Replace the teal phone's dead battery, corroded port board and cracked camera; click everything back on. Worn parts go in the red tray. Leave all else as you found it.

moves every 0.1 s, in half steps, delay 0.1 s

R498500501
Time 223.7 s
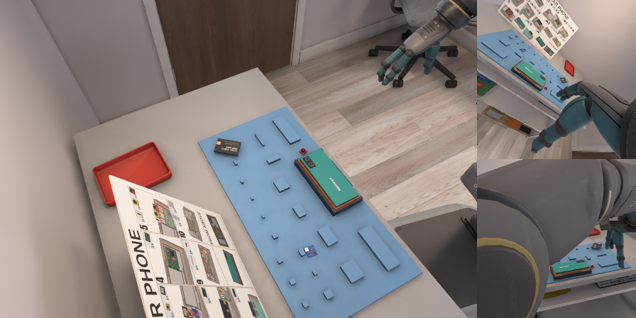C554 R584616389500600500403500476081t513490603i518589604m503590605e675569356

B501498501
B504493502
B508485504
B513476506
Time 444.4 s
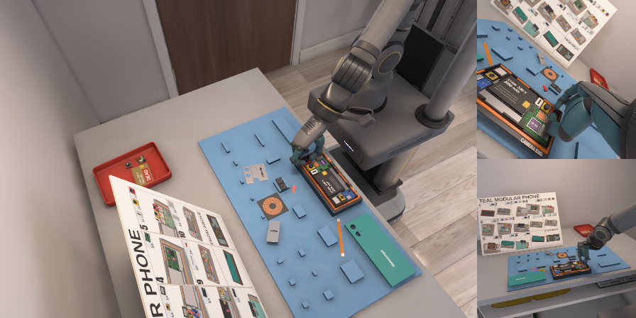C554 R534656363507599485409500458005t515526591i515549592m505538552e598571434

hold
hold
hold
hold
R498500501t501503499i501496498
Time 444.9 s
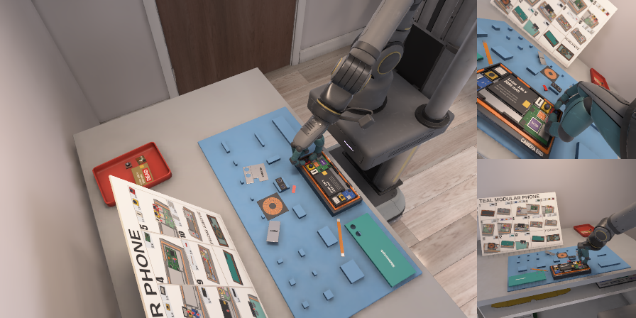C554 R534656363507599485409500458005t515526591i515549592m505538552e598571434

R498498501t500501500i500499500
R498494501t500499500i500501500
R498490501t500498500i500502500
R498484501t500497500i500503500
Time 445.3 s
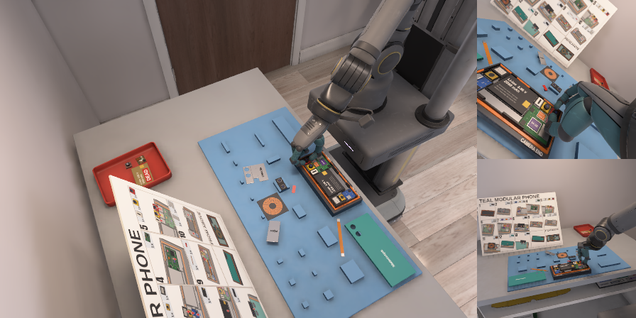C554 R534656363507599485409500458006t515526591i515550592m505538552e598571435

R500480500t500499500i500504500m500499504
R500476500t500501500m500500505
R498474501i500501500m500500505
R498480501m500500505
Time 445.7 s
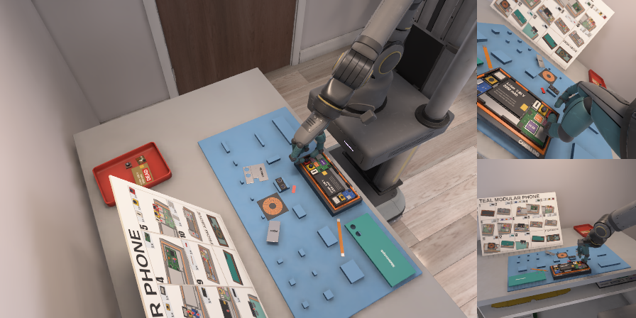C554 R534652363507599485409500458008t515525591i515554592m505537557e599571436

Rm500500504
Rm500499504
hold
hold
R495494472i500499499
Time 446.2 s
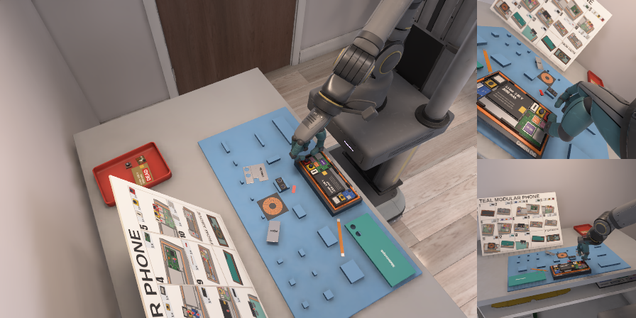C554 R534651363507599485409500458007t515525591i515554592m505536562e600571437

R491490442t500502499i500496498m500500499
R487484407t500501500i500497500m500501500
R487482388i500499500
R494480377500508500500t500503499i500498499m500500499
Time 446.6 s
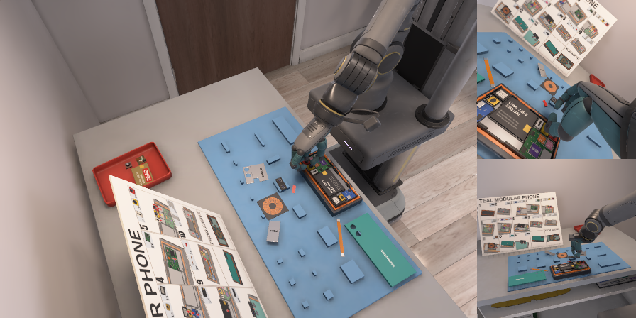C554 R533649351507599486409500458005t515526590i515551592m505537562e591570430

R503480372500516500500t499500500i500499500m500500501
R516484374499530503500t500501499i500498499m500499500
R528488378499540504500t500501501i500500501m500500501
R543496384501548504500t500501500i500499500
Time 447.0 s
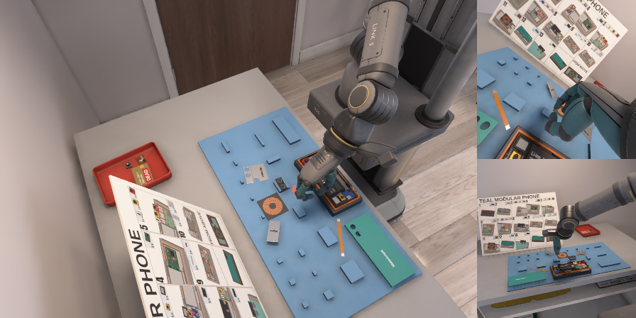C554 R535646330505599486405501470002t515528590i515550591m505536562e569573420

R552504393503548501500i500501501
R554518405503546501500
R549530422503542501500
R537542447503532501500
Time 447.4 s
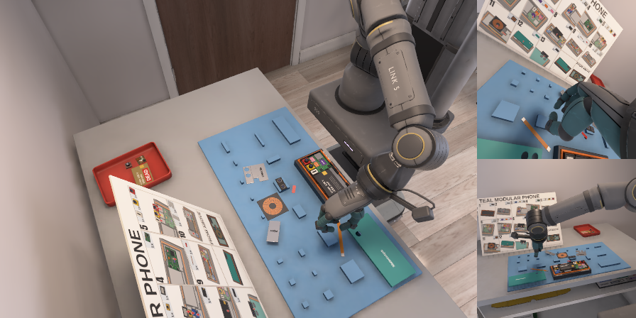C554 R543648314501599487400501496002t515529590i515550592m505536562e562584400

R521546469501522502500
R509534489501512502500
R501518497
hold
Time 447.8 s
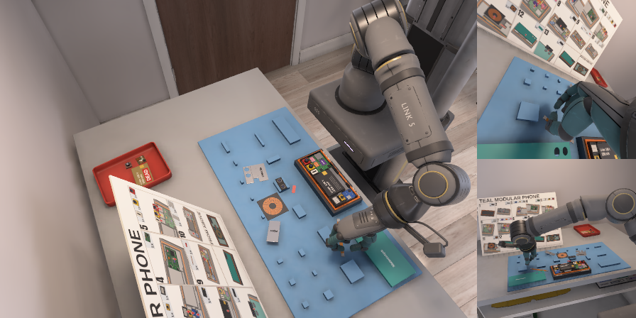C554 R546654310499599488400500506002t515529590i515550592m505537562e563590392

hold
hold
hold
hold
R501498502
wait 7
R498512501499502498500
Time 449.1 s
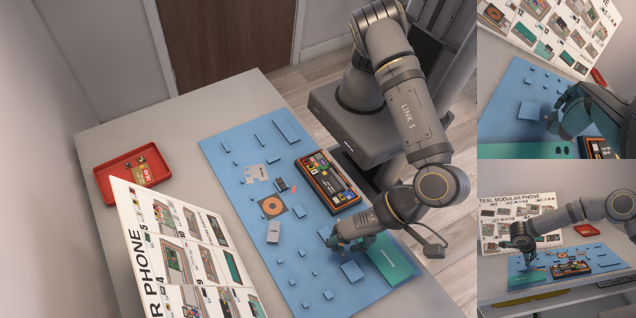C554 R546654310499599488400500506002t515529590i515550592m505537562e563590392

R496524501
R496532501
R496530501500502500500
R497524503
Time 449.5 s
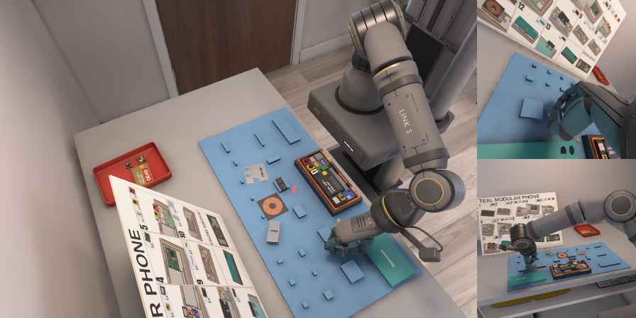C554 R546659310500599488400500507002t515529590i515550592m505537562e562591391

R499520503
R499514503
R498510501
R498504501
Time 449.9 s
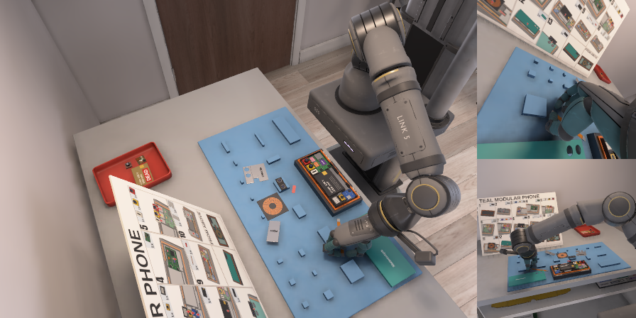C554 R546662310499599488400500508002t515529590i515550592m505537562e562592390

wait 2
Rt500502501i500497500
Rt500504501i500495500
Rt500504500i500495500
Rt500504500i501495500
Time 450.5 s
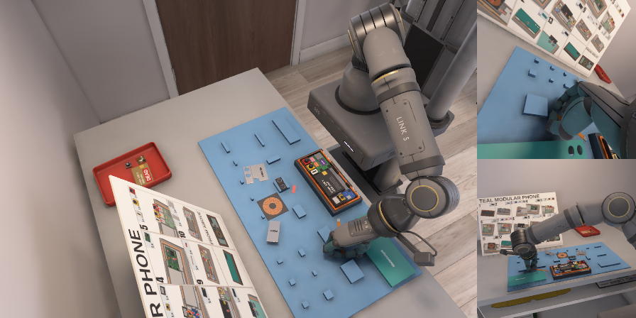C554 R546662310499599488400500508000t515531591i515547592m505537562e562592390

Rt500501500i500497500
Rt500501498i500497498m500500499
Rt501504496i501495496m500500497
hold
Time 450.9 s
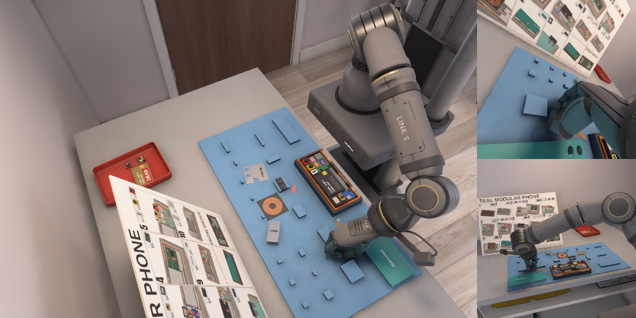C554 R546662310499599488400500508000t514531591i516546592m505536562e562592390

Rt501506497m500500497
Rm500500497
hold
Rm500500497
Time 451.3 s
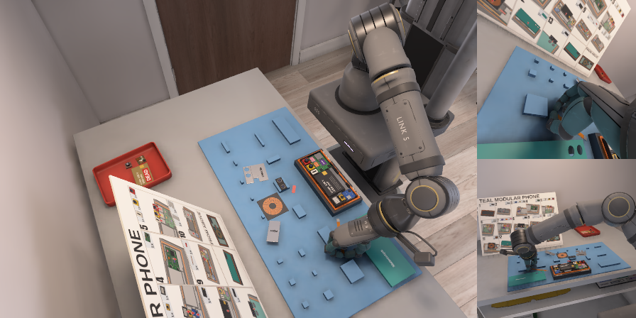C554 R546662310499599488400500508000t515531590i516546592m505537557e562592390

R499494503
R499490503
R499484503m500500498
R498478501
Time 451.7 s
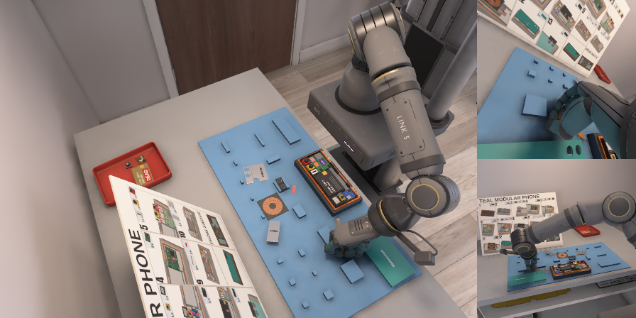C554 R546661310499599488400500508000t515531590i516546592m505537555e562591391

R498472501
R500468500m500501498
R501466502
R499470503
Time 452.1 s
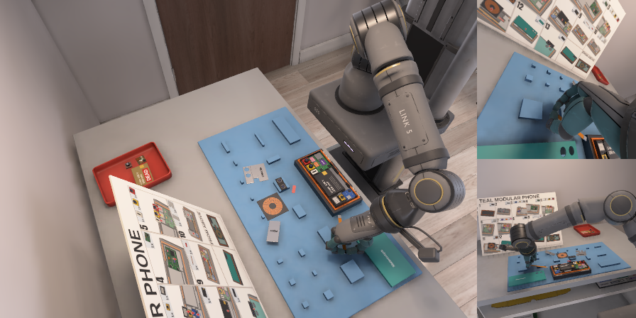C554 R546656310499599488400500507000t515531590i516546592m506538553e563590392

hold
R498492501
hold
hold
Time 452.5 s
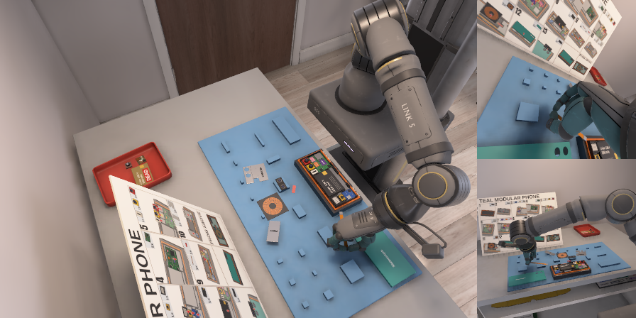C554 R546654310499599488400500508000t515531590i516546592m506538552e563590392

hold
R499476509498494501500
R503456520498488501500
R510448547497476499500
R520456576497468499500
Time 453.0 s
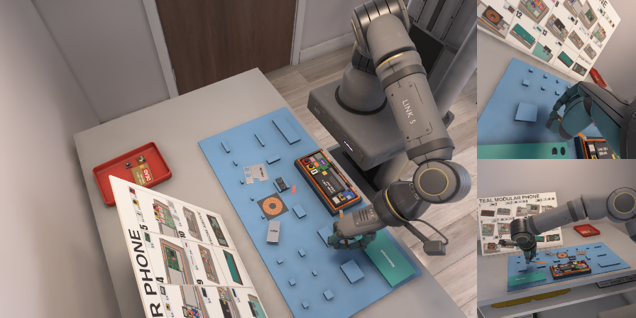C554 R547649312500599487400500502000t515531590i516546592m506538552e564585397

R525472599497460499500
R527486611499456498500
R528500613500456500500
R526510607502460499500
